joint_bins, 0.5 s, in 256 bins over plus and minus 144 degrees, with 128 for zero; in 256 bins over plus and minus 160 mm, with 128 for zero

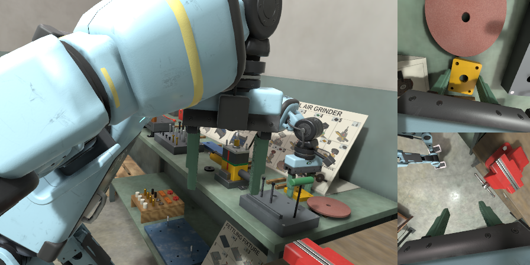R joints 157 78 -93 122 -64 115 -41, 344 -382 258, -1 -1 -100, 100 0 -1, 68. L joints 128 17 -119 63 -69 72 -27, 634 158 15, 0 0 -100, -92 -38 0, 58. Torso joints 388. Base. Camera 314 -738 407, -2 97 -24, 100 3 7

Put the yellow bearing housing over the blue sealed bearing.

128 128 128 128 128 128 128 158 132 129 130 129 129 132 128 111 128 128 128 128
